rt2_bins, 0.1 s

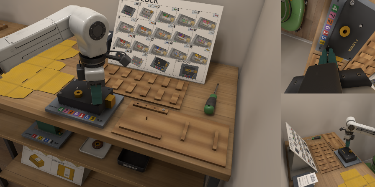R 615 36 928, 0 0 -100, 80 60 0, 7. Base. Camera 155 -299 1368, 74 31 -60, 41 -91 4

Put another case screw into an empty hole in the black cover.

0 128 128 127 128 128 128 254 128 128 128
